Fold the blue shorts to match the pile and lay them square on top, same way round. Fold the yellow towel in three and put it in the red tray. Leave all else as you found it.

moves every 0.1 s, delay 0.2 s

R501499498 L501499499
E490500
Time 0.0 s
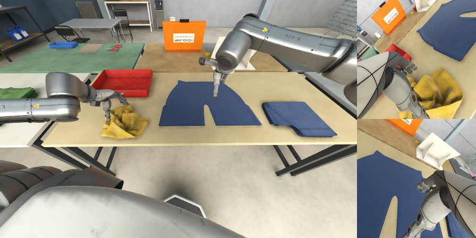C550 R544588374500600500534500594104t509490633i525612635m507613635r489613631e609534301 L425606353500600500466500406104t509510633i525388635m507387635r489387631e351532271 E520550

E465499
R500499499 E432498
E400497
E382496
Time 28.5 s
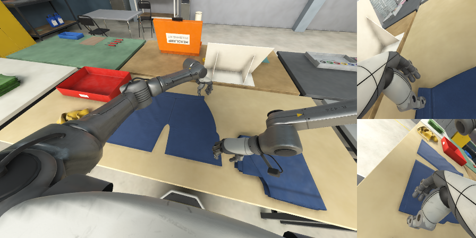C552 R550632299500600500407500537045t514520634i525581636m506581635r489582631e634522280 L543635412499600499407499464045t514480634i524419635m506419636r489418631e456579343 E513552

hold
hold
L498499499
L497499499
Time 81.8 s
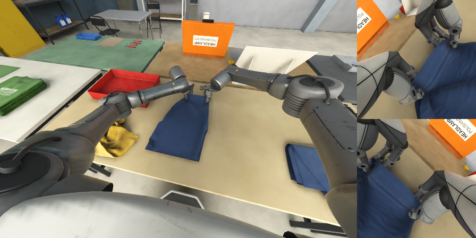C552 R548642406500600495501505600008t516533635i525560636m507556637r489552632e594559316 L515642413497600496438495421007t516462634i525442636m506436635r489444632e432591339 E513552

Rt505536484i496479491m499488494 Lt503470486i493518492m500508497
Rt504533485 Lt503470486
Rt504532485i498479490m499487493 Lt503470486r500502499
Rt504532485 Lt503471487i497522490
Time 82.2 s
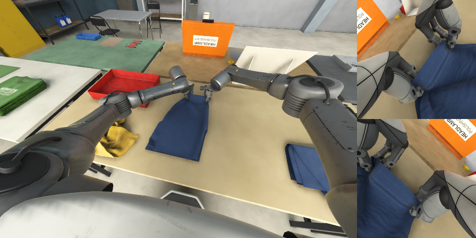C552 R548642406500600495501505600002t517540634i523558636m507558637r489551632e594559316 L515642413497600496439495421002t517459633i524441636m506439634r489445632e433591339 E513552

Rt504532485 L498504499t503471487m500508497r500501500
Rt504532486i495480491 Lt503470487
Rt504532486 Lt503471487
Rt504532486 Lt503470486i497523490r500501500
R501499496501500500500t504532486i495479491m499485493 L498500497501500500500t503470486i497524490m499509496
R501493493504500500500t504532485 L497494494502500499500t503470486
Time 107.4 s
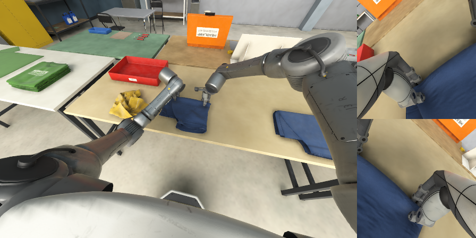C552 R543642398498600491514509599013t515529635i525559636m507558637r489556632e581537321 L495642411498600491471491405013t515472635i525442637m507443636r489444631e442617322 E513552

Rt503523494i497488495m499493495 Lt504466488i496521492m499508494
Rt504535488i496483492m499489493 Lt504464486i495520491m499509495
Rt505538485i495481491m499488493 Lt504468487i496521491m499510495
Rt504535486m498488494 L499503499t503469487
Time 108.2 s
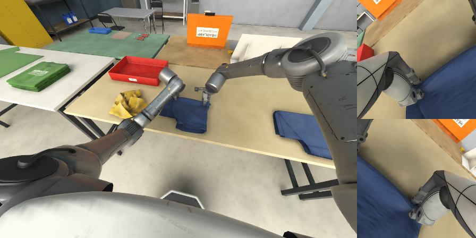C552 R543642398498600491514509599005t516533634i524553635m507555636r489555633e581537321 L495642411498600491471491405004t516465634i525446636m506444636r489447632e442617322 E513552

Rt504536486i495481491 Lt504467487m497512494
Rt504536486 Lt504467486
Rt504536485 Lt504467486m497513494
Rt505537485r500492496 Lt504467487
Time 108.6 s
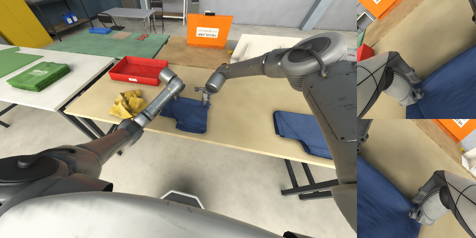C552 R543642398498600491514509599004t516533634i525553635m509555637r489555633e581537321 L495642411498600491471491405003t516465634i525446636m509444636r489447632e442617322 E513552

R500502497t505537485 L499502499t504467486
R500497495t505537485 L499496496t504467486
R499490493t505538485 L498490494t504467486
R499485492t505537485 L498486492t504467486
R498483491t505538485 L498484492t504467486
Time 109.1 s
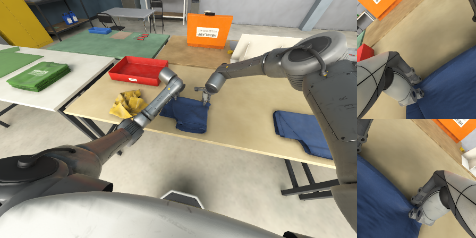C552 R542642398498600491514509599004t516533635i526552635m509554637r488554632e581536321 L495642411498600491471491405003t516465634i525446636m508444637r489447632e442617322 E513552

R499483491t505538484 L499482492t504467486
R499483492501500500500t505538484 L499482492501501500500t504467486
R499483493502500499500t505538484 L499483492502501499500t504467486
R498484492503500499500t505538484 L498484493502500499500t504467486
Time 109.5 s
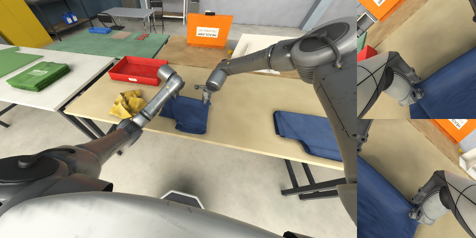C552 R542636395499600491514509599004t516533635i526551635m509554637r488553632e582530319 L494636408498600492471491405003t516465634i525446636m508445637r489447632e441617321 E513552

R498483492t505538484 L498483493502500499500t504467486
R499483492502499500500t505538484 L499482493503500500500t504467486
R499483493503499500500t505538484 L499483492503500500500t504467486
R499483493503500499500t505538484 L500483493503500499500t504467486
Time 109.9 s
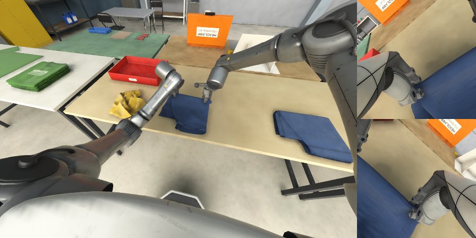C552 R541628392499600495514505599004t516533635i526551635m509554637r488553632e582520317 L494628405499600495470495405003t516465634i525446636m508444637r489447632e440617321 E513552

R499483493503500499500t505538484 L499483493502500499500t504467486
R499483493t505538484 L499484494502500499500t504467486
R499489495501500500500t505538484 L499489496t504467486
Rt505538484 Lt504467486
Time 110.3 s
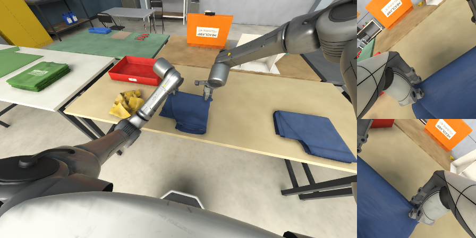C552 R541622390500600499514501599004t516533635i526551635m509554637r489553631e582515316 L494623403500600499471499404003t516465634i525446636m508444637r489447632e439617321 E513552

Rt505538484 Lt504467486
Rt505538484 Lt504467486
Rt505538484 Lt504467486
Rt505538484 Lt504467486
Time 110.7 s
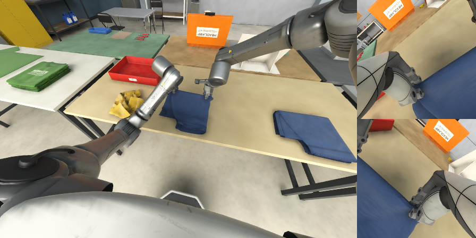C552 R540620389500600500514500599004t516533635i526551635m509554637r489552631e582513315 L493620402500600500471500404003t516465634i525446636m508444637r489447632e439617321 E513552

Rt505538484 Lt504467486
Rt505538484 Lt504467486
Rt505538484 Lt504467486
R500495496t505538484 L500495496t504467486
R499486490t505538484 L499485490t504467486
R497476485t505538484e500481492 L498476485t504467486
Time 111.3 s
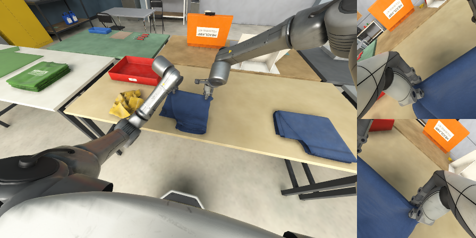C552 R540620389500600499514501599004t516533635i526551635m509554637r489552631e582513315 L493620402500600500471500404003t516465634i525446636m508444637r489447632e439617321 E513552

R496472483t505538484 L497471482t504467486
R496472483t505538484 L496472482t504467486
R497473483500500500500t505538484 L497473484t504467486
R497474484t505538484 L498473485t504467486
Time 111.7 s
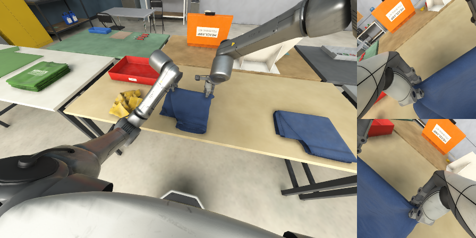C552 R539609383500600500514500599004t516533635i526551635m509554637r489552631e583502310 L492609396500600500471500404003t516465634i525446636m508444637r489447632e439616322 E513552

R497473484t505538484 L498471485t504467486
R496472484t505538484 L497471484t504467486
R497472485t505538484 L497472484t504467486
R497472485t505538484 L498471485t504467486e490481514
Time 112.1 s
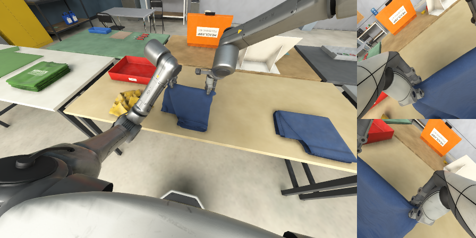C552 R538600378500600500514500599004t516533635i526551635m509554637r489552631e584496306 L491600390500600500471500404003t516465634i525446636m508444637r489447632e440613324 E513552

R497471486t505538484 L498471486t504467486e468470521
R497471486t505538484 L497471486t504467486e457461523
R497471486t505538484 L496471486500500500500t504467486e460459521
R497471486t505538484 L497471486t504467486e467459517
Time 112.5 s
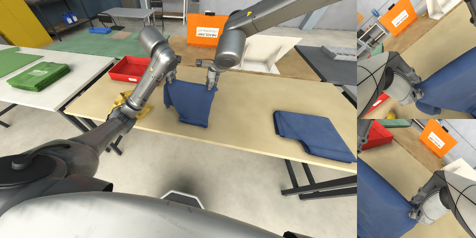C552 R536587372500600500514500599004t516533635i526551635m509554637r489552631e586486299 L490587384500600500471500404003t516465634i525446636m508444637r489447632e431602332 E513552

R498472486t505538484 L498471486t504467486e473460515
R498470487t505538484 L498470487t504467486e477460513
R498470486t505538484r500496498 L498470488t504467486e481461511
R498474488t505538484 L498474489t504467486e486467508
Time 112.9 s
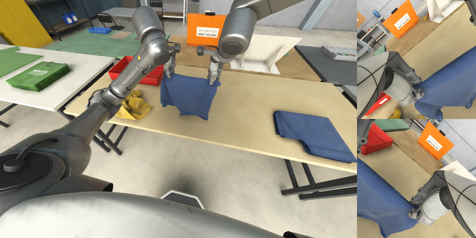C552 R535577367500600500514500599004t516533635i526551635m509554637r489552631e588481294 L489577380500600501471501404003t516465634i525446636m508444637r489447632e422590337 E513552

R499486493t505538484 L499484493t504467486e493482504
Rt505538484 Lt504467486
R501499500t505538484 Lt504467486
Rt505538484 Lt504467486
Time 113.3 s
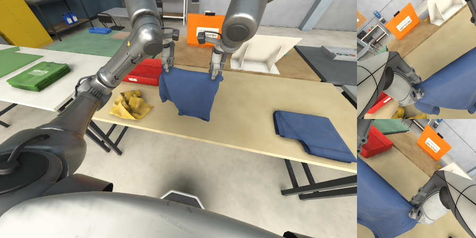C552 R535569364500600500514500599004t516533635i526551635m509554637r488552631e590477289 L488569377500600501471501404003t516465634i525446636m508444637r489447632e416577341 E513552

Rt505538484 L500499498t504467486
Rt505538484 Lt504467486
R500498497t505538484 L499498497t504467486
Rt505538484 Lt504467486
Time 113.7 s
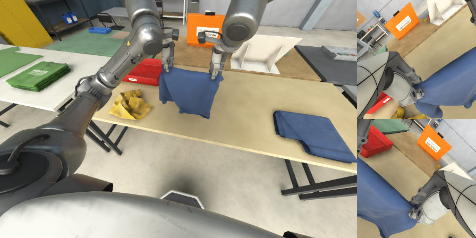C552 R535569364500600500514500599004t516533635i526551635m509554637r488552631e590477288 L488569376500600500471500404003t516465634i525446636m508444637r489447632e415577341 E513552

Rt505538484 Lt504467486
Rt505538484 Lt504467486
Rt505538484 Lt504467486
Rt505538484 L501498498t504467486
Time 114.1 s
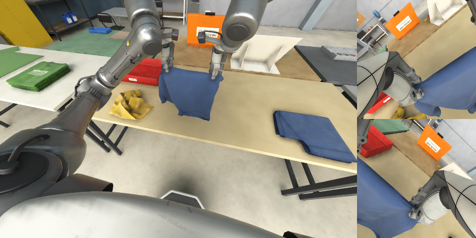C552 R535569364500600500514500599004t516533635i526551635m509554637r488552631e590477288 L488569376500600500471500404003t516465634i525446636m508444637r489447632e415577341 E513552

Rt505538484 Lt504467486
Rt505538484 Lt504467486
Rt505538484 Lt504467486
Rt505538484 Lt504467486 E495500
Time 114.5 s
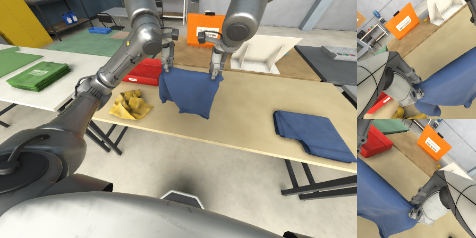C552 R535569364500600500514500599004t516533635i526551635m509554637r488552631e590477288 L488569376500600500471500404003t516465634i525446636m508444637r489447632e415577341 E513552

Rt505538484 Lt504467486 E478500
Rt505538484 Lt504467486 E452500
Rt505538484 Lt504467486 E420500
Rt505538484 Lt504467486 E390500
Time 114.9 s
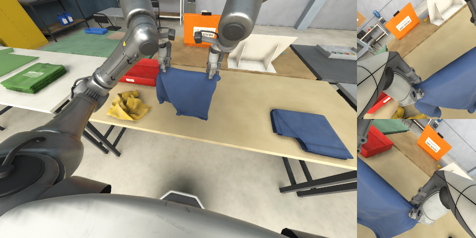C552 R526569366500600500507500600004t516533635i526551635m509554637r488552631e586477295 L478569375500600500477500403003t516465634i525446636m508444637r489447632e408577335 E509552

Rt505538484 Lt504467486 E364500
Rt505538484 Lt504467486 E345500
Rt505538484 Lt504467486 E334500
Rt505538484 Lt504467486 E331500
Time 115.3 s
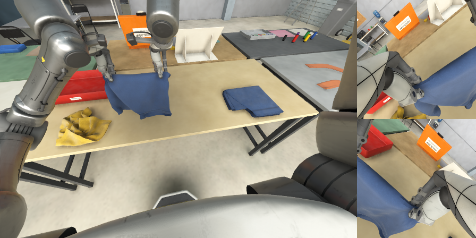C552 R457569362500600500457500590004t516533635i526551635m509554637r488552631e545477329 L411569347500600500528500404003t516465634i525446636m508444637r489447632e370577278 E480552

R502499499500500501500t505538484 Lt504467486 E337500
Rt505538484 Lt504467486 E352500
Rt505538484 Lt504467486 E374500
Rt505538484 Lt504467486 E403500
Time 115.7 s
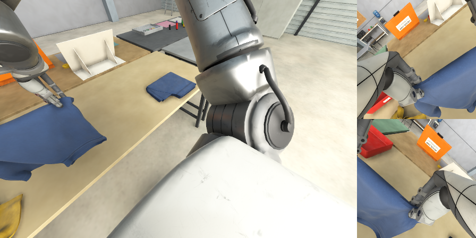C552 R390569315500600500413500550004t516533635i526551635m509554637r488552631e481477338 L361569276500600500578500437003t516465634i525446636m508444637r489447632e367577195 E445552

Rt505538484 Lt504467486 E437500
Rt505538484 Lt504467486
Rt505538484 Lt504467486
Rt505538484 Lt504467486
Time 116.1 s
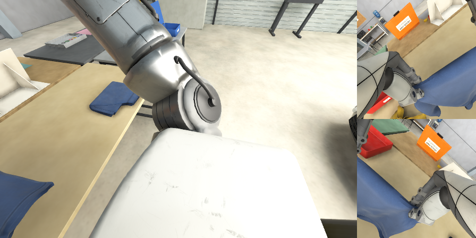C551 R366569266500600500401500512004t516533635i526551635m509554637r488552631e441477323 L355569219500600500596500473003t516465634i525446636m508444637r489447632e392577147 E422552

Rt505538484 Lt504467486
Rt505538484 Lt504467486
Rt505538484 Lt504467486
Rt505538484 Lt504467486
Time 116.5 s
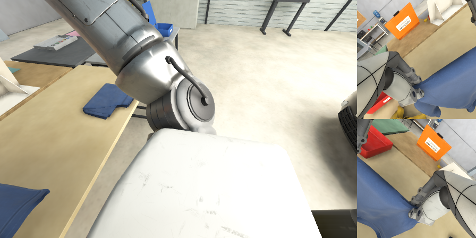C551 R366569262500600500400500509004t516533635i526551635m509554637r488552631e438477321 L355569215500600500597500475003t516465634i525446636m508444637r489447632e395577144 E420552

Rt505538484 Lt504467486
Rt505538484 Lt504467486
Rt505538484 Lt504467486
Rt505538484 Lt504467486 B500498500
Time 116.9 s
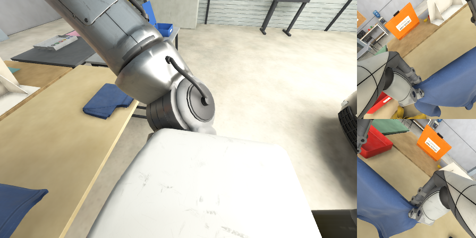C551 R366569262500600500400500509004t516533635i526551635m509554637r488552631e438477321 L355569215500600500597500475003t516465634i525446636m508444637r489447632e395577144 E420552

Rt505538484 Lt504467486 B499492500
Rt505538484 Lt504467486 B498485500
R502498503t505538484 L502498503499500500500t504467486 B498478500
Rt505538484 L503498504t504467486 B497472500
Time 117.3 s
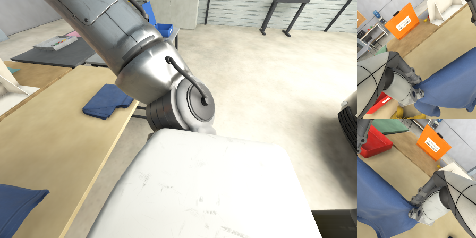C551 R366569262500600500400500509004t516533635i526551635m509554637r488552631e438477322 L356569215500600500597500475003t516465634i525446636m508444637r489447632e395577144 E420552

Rt505538484 Lt504467486 B496465500
Rt505538484 Lt504467486 B496459501
Rt505538484 Lt504467486 B496453501
Rt505538484 Lt504467486 B495448500
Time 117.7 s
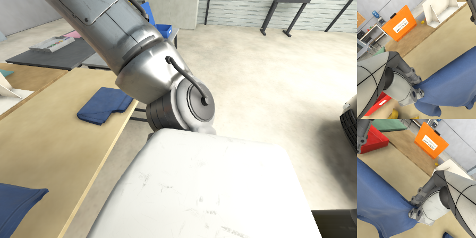C551 R366569262500600500400500509004t516533635i526551635m509554637r488552631e438477320 L356569215500600500597500475003t516465634i525446636m508444637r489447632e394577143 E420552

Rt505538484 Lt504467486 B494444500
Rt505538484 Lt504467486 B494439500
Rt505538484 Lt504467486 B493435501
Rt505538484 Lt504467486 B493431501
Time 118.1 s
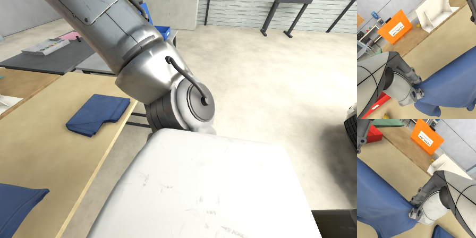C551 R366569262500600500400500509004t516533635i526551635m509554637r488552631e438477319 L356569215500600499597500475003t516465634i525446636m508444637r489447632e394577141 E420552

Rt505538484 Lt504467486 B493428500
Rt505538484 Lt504467486 B492426500
Rt505538484 Lt504467486 B492425500
R502499501t505538484 Lt504467486 B492424501
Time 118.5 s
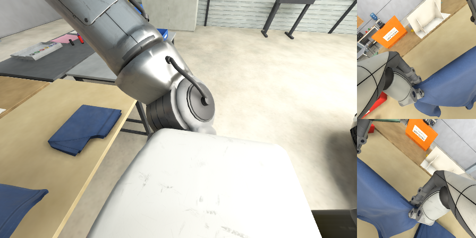C551 R365569262500600500400500509004t516533635i526551635m509554637r488552631e437477318 L356569215500600500597500475003t516465634i525446636m508444637r489447632e393577141 E420552

Rt505538484 Lt504467486 B493423501
Rt505538484 Lt504467486 B492423501
Rt505538484 Lt504467486 B492425500
Rt505538484 Lt504467486 B492427500
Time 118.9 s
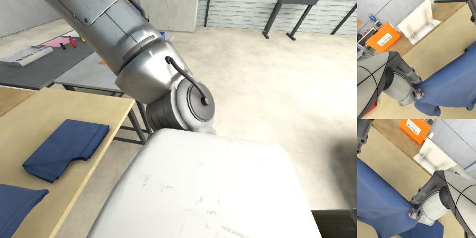C551 R365569262500600500400500509004t516533635i526551635m509554637r488552631e437477318 L355569214500600500597500475003t516465634i525446636m508444637r489447632e393577140 E420552

Rt505538484 Lt504467486 B493429500
Rt505538484 Lt504467486 B493431501
Rt505538484 Lt504467486 B493434501
Rt505538484 Lt504467486 B494438500
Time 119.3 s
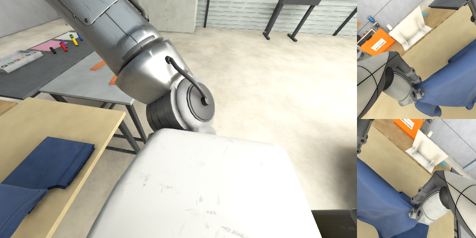C551 R365569262500600500400500509004t516533635i526551635m509554637r488552631e437477318 L355569214500600499597500475003t516465634i525446636m508444637r489447632e393577140 E420552

Rt505538484 Lt504467486 B494442500
Rt505538484 Lt504467486 B495447500
Rt505538484 Lt504467486 B495453501
Rt505538484 Lt504467486 B496459500
